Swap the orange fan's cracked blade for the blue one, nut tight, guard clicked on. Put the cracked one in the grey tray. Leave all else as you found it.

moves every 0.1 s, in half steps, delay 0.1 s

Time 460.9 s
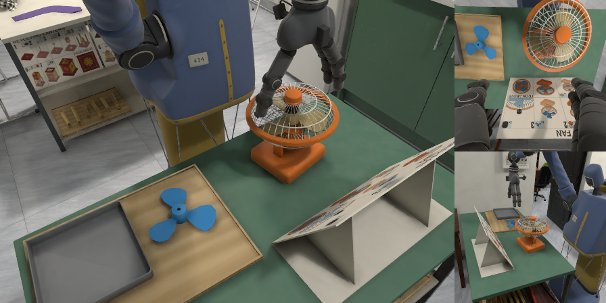C544 R533605399499600501587500550152t500408677i515590678m485590678e426512436

R501498503
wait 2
Re501498491
Re500494488
Re500492486
Re499492483
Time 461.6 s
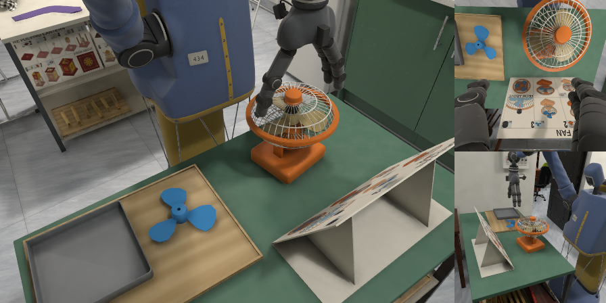C544 R533605399499600501587500550152t500408677i515590678m485590678e426511436

R501500503e498490480
Re498488480
Re499486478
Re498484477
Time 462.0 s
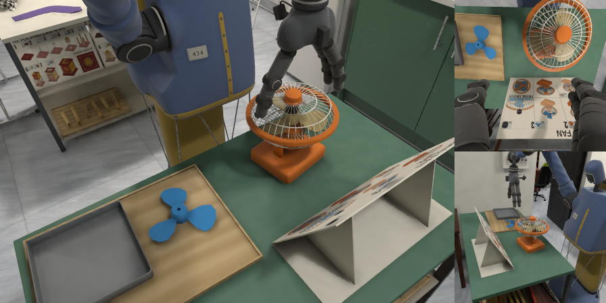C544 R533605399499600501587500550152t500408677i515590678m485590678e425508432

Re499482476
Re500482474
Re498480473
R501498503e498480473
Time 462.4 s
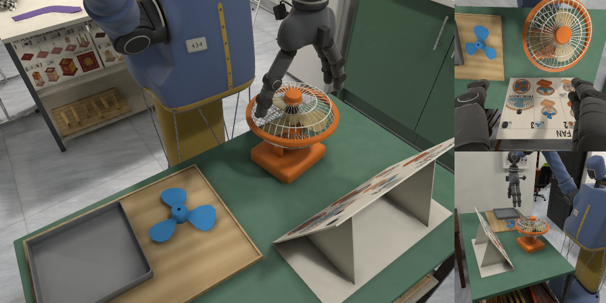C544 R533605399499600501587500550152t500408677i515590678m485590678e425504428

Re500480474
Re502480475
Re502480475
Re502480475
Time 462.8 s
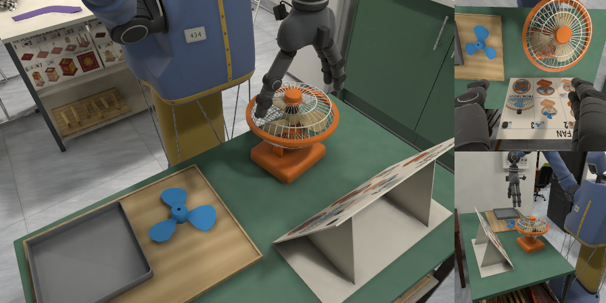C544 R533605399499600501587500550152t500408677i515590678m485590678e425499424

Re502480475
Re502480475
Re503480476
Re503480476
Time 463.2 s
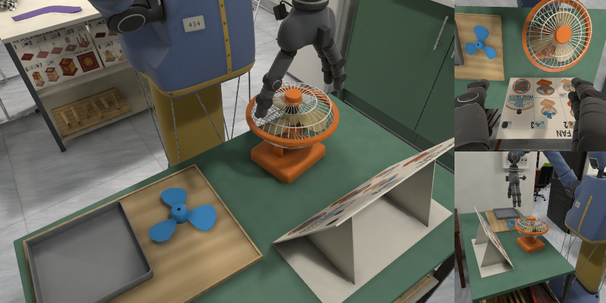C544 R533605399499600501587500550152t500408677i515590678m485590678e426493418

Re505480477
Re505480477
R502498504e505480477
Re507480478
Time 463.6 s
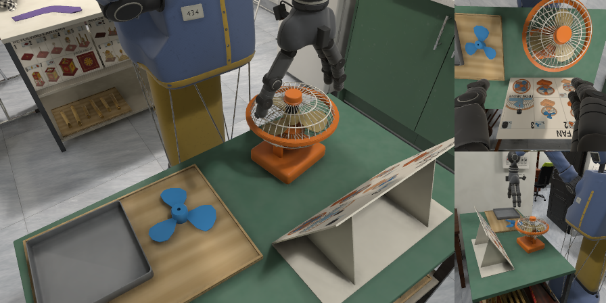C544 R533605399499600501587500550152t500408677i515590678m485590678e427489415

Re507480478
Re507480478
R501496503e507480478
Re506482480
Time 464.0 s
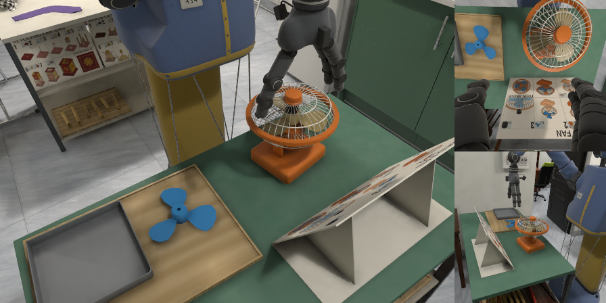C544 R533605399499600501587500550152t500408677i515590678m485590678e429482410

Re505488484
Re503490488
Re502492489
Re504494490
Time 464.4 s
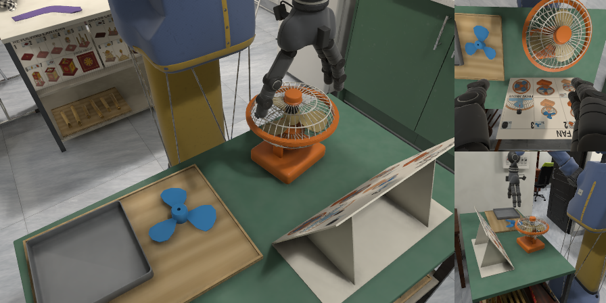C544 R533605399499600501587500550152t500408677i515590678m485590678e430479408

Re504498490
hold
hold
hold
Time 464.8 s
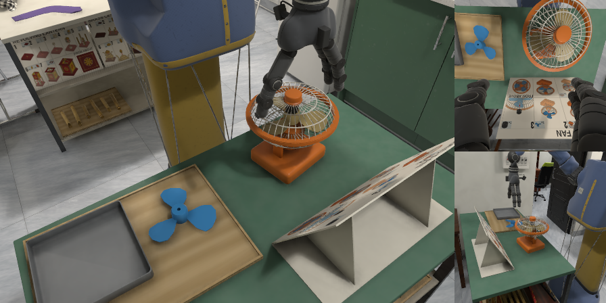C544 R533605399499600501587500550152t500408677i515590678m485590678e430478407

hold
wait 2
R502496515t500508500i500492500m500492500
R502496530t500512500i500488500m500488500
R505496553t500511500i500489500m500489500
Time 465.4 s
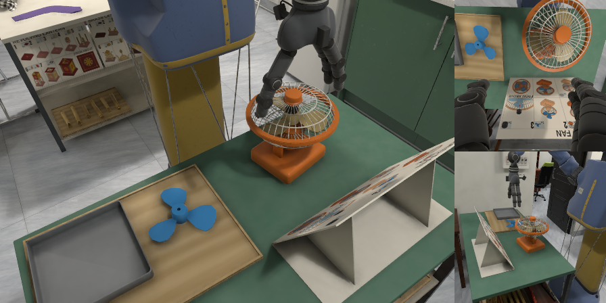C544 R533605400499600501587500550151t500413677i515586679m485586679e430478407

R508496574t500509499i500490499m500490499e512492503
R509496591t500507499i500489499m500489499e516488508
R512498597t500506500i500489500m500489500e517492506
R508504592t500506500i500488500m500488500e518498504
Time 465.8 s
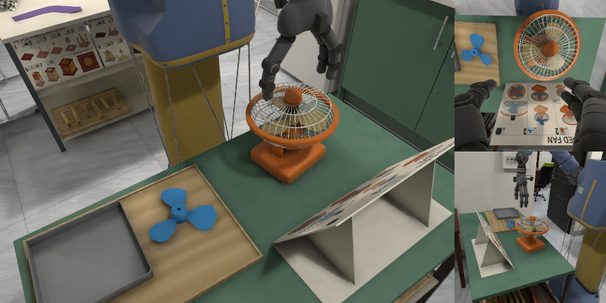C544 R535605416499600500587501550123t500425676i515571678m485571678e434475410

R507510582t500507500i500488500m500488500e521502501
R507526568501500498500t500508500i500488500m500488500e526512493
R506544554t500508500i500488500m500488500e530522486
R505550534t500509500i500488500m500488500
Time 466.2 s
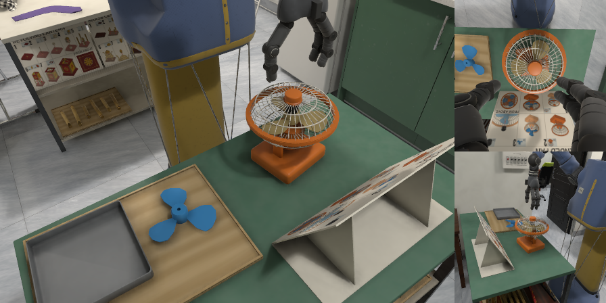C544 R536609432500600499587500550102t500433677i515557678m485557678e440476410

R501548517t500509500i500488500m500488500
R500534507t500509500i500488500m500488500
R500520504t500509500i500495500m500495500
R500508504t500509500i500495500m500495500
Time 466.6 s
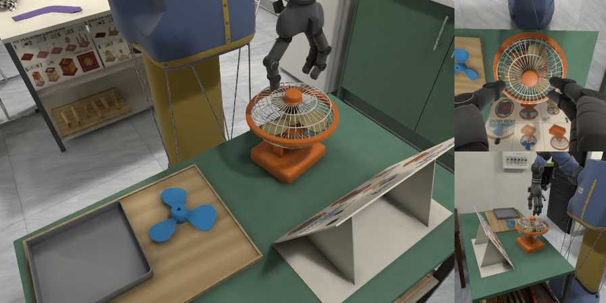C544 R537618435500600500587500550080t500442677i515545678m485545678e443480407

Rt500511500i500497500m500497500
Rt500512500
Rt500508499i500492499m500492499
Rt500502500i500499500m500499500
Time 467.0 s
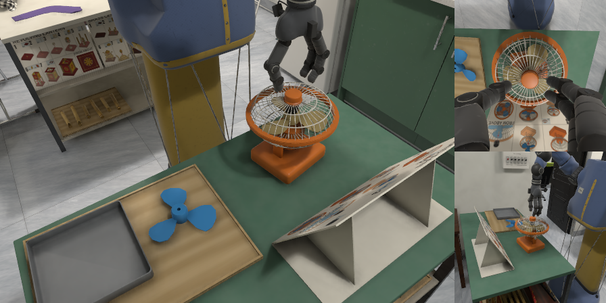C544 R537619435500600500587500550063t500454677i515540678m485540678e444481406

Rt500507499i500495499m500495499
Rt500501500i500503500m500503500
hold
hold
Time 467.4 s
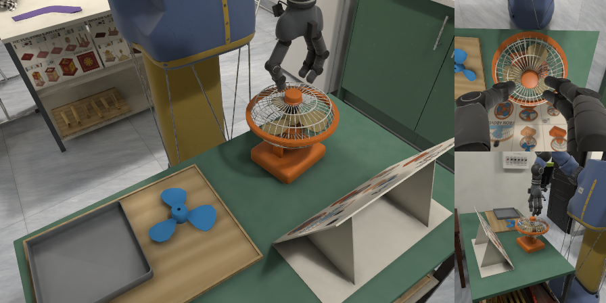C544 R537619435500600500587500550054t500461676i515537678m485537678e443481406

hold
R501496506
hold
R501496506
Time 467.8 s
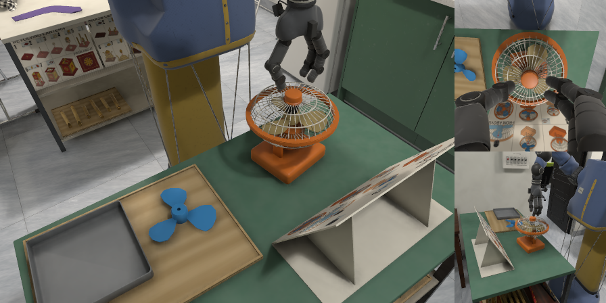C544 R537619435500600500587500550057t500459676i515539678m485539678e444481406

hold
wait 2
R500506500
R500516500
R498526499e509514489
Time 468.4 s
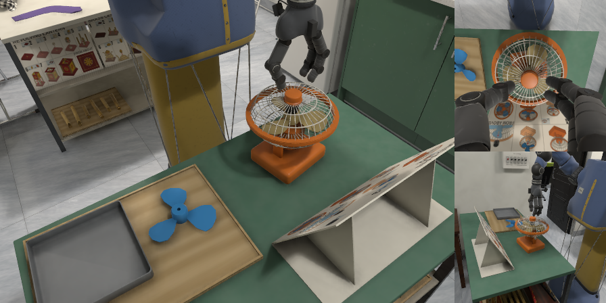C544 R537620435500600500587500550057t500459676i515539678m485539678e444482405

R498532499e512516489
R498532499
R499528502
R501518503
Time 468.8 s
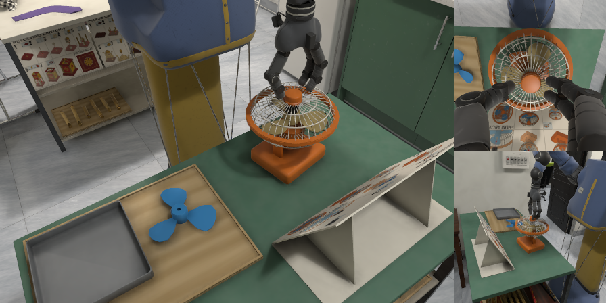C544 R536626435500600500587500550057t500459676i515539678m485539678e446485404

R501512506
R501506506
hold
hold
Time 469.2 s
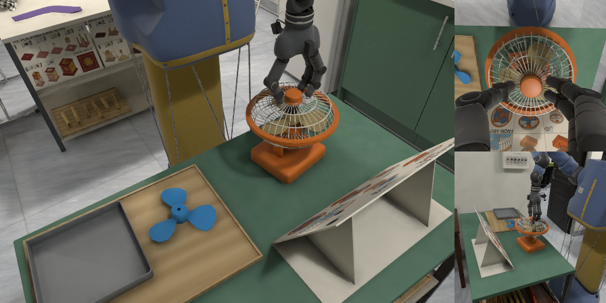C544 R536630435500600500587500550057t500459676i515539678m485539678e448487402

Rt500504500i500497500m500497500
Ri500496500m500496500
Rt500504500
Rt500504500i500496500m500496500
Rt500504500i500496500m500496500
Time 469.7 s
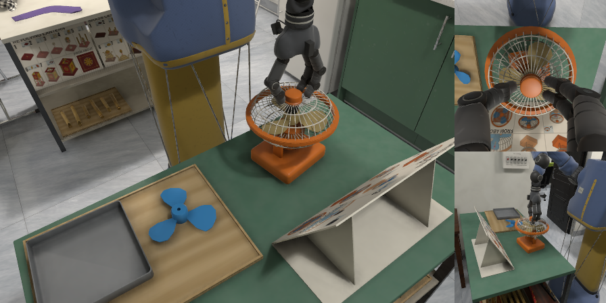C544 R536630435500600500587500550049t500464676i515535678m485535678e448487402

Rt500504500i500496500m500496500
Rt500504500i500496500m500496500
Rt500504500i500496500m500496500
Rt500504500i500496500m500496500
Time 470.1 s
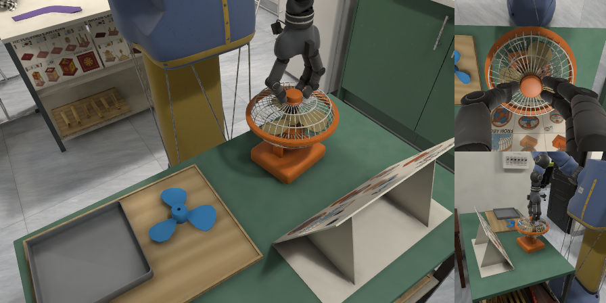C544 R536630435500600500587500550039t500469676i515531678m485531678e448487402

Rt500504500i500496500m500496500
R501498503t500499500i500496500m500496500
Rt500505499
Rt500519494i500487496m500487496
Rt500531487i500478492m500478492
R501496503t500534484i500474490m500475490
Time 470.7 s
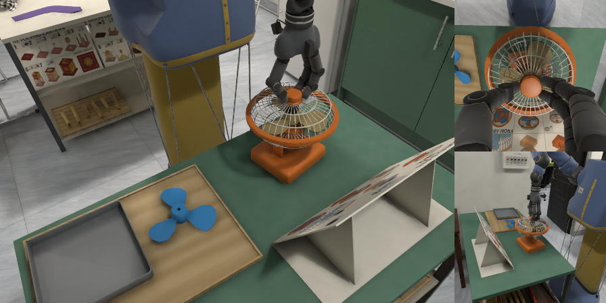C544 R536630435500600500587500550034t500471676i515528678m485528678e448487402

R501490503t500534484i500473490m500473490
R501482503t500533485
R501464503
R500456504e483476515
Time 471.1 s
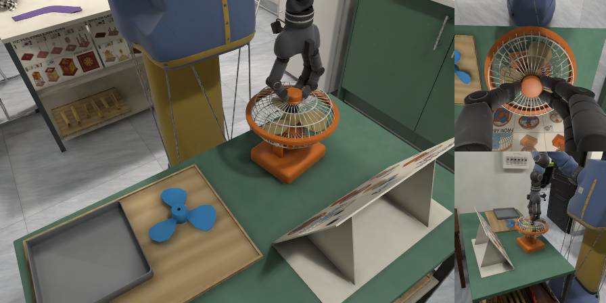C544 R536628434500600500587500550031t500473676i515527677m485527677e447486403

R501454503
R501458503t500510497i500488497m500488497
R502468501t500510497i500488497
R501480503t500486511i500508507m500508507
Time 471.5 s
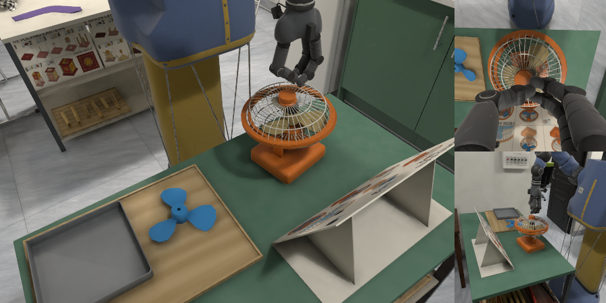C544 R536619435500600500587500550000t500498666i515507671m485507671e443481406

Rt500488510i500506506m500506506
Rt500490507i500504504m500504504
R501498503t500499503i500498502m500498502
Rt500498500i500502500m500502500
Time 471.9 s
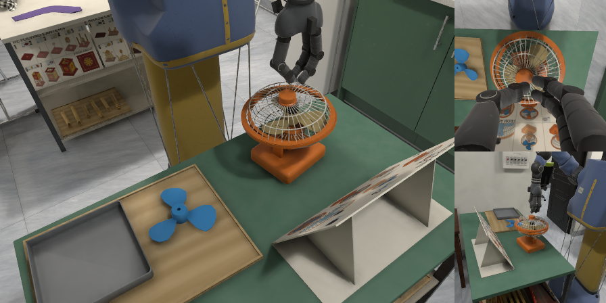C544 R536617435500600500587500550002t500488676i515512678m485512678e442480407

R496498502501500498500t500488500i500511500m500511500
R491500499502500497500t500479500i500520500m500520500
R484502495500500496500t500474500i500525500m500525500
R483504494501500494500i500519500m500519500
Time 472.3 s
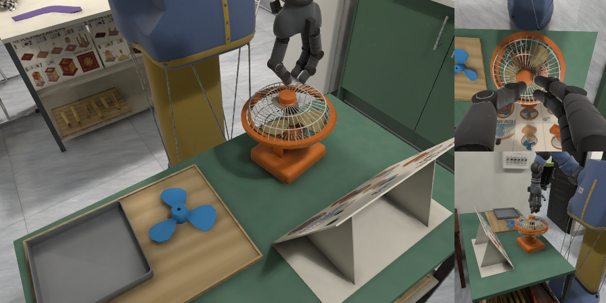C544 R535617434501600501587498550020t500478676i515520678m485520678e440481406

R484504495501500494500
R486502496503500495500
R492500497
hold
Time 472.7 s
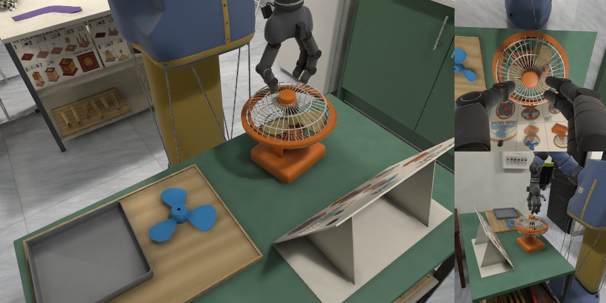C544 R532618433505600503587494550057t500460676i515539678m485539678e432483402

hold
hold
hold
hold
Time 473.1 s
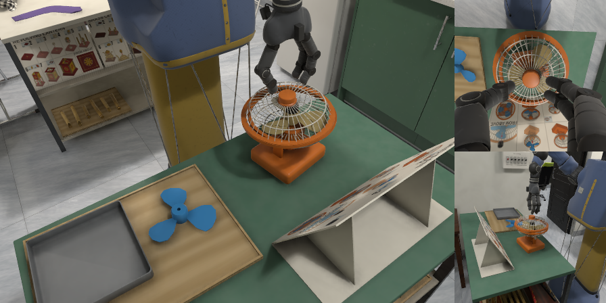C544 R531619432506600503587494550057t500459676i515539678m485539678e432484402

R501510506
R504522505
R506536506e521518489
R506542506
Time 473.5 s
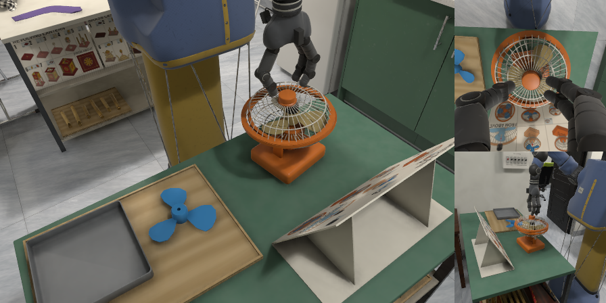C544 R532622432506600503587494550057t500459676i515539678m485539678e433485401

R503534507
R501522503
hold
hold
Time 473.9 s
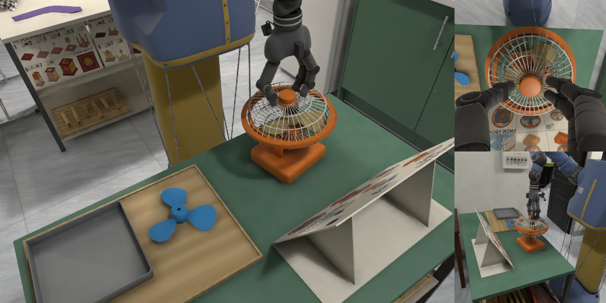C544 R532629433506600503587494550057t500459676i515539678m485539678e437489399

hold
hold
Rt500504500i500496500m500496500
Rt500505500i500495500m500495500
Ri500495500m500495500
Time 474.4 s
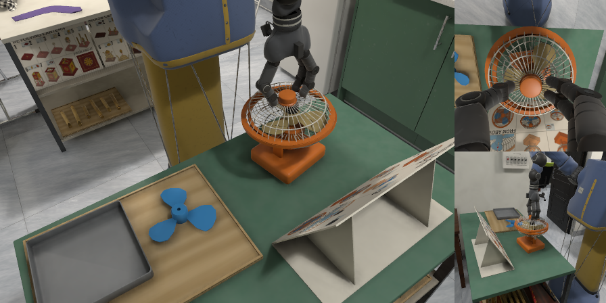C544 R532629433506600503587494550054t500461676i515538678m485538678e437489399

Rt500505500i500495500m500495500
Rt500505500i500495500m500495500
Rt500505500i500495500m500495500
Rt500505500i500495500m500495500
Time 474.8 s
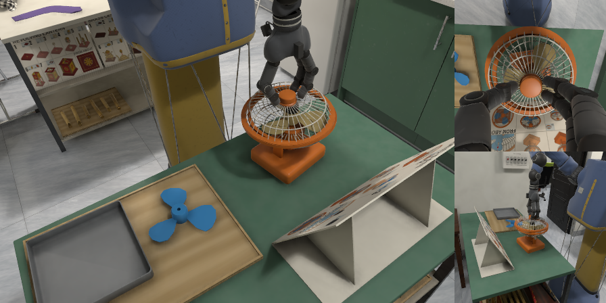C544 R532629433506600503587494550042t500467676i515532678m485532678e437489399

Rt500505500i500495500m500495500
Rt500501500i500495500m500495500
Ri500499500m500499500
Rt500513496i500490497m500490497
Rt500527489i500481493m500481493
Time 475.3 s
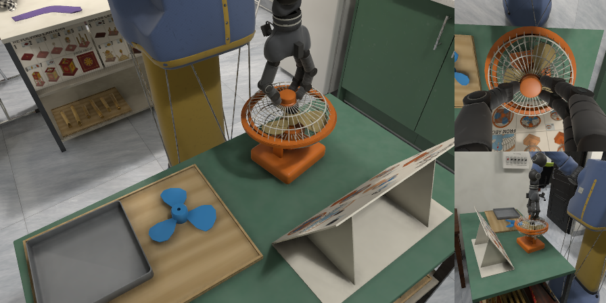C544 R532629433506600503587493550036t500469677i515528678m485528678e437489399

Rt500536484i500473490m500474490
R501492503i500474490m500474490
R502482504i500473490m500473490
R506470506499500502500
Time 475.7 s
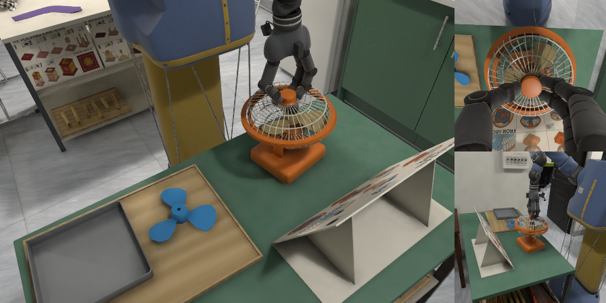C544 R532628433506600503587493550031t500473676i515527678m485527678e437489399

R509462508497500505500
R515458510496500507500e521468527
R520458510496500507500e526468530
R515468510499500506500e521480520
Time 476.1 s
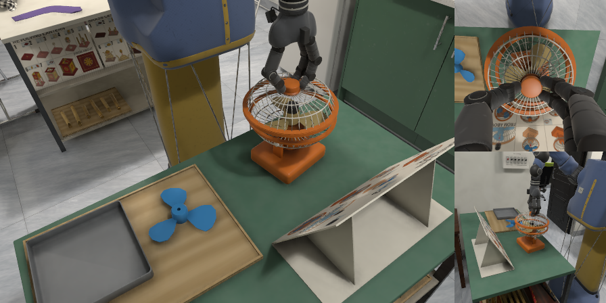C544 R535619434502600501587498550031t500473676i515527678m485526678e440482405

R510478506498500503500
R505488503499500502500
hold
hold
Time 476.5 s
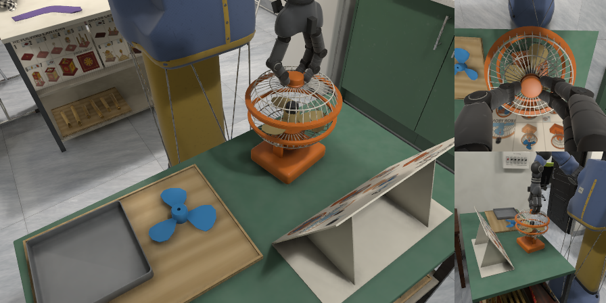C544 R536617434500600500587500550031t500473676i515527678m485526678e442480407

hold
hold
hold
R512498507
R529498514
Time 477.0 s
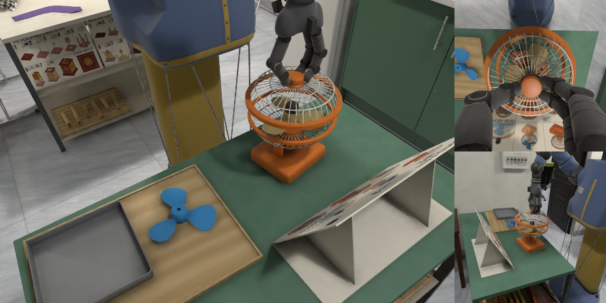C544 R537617435500600500587500550031t500473676i515527678m485526678e443480407

R554498522
R574496530e568504516
R588498536e582504523
R598496540e588508525
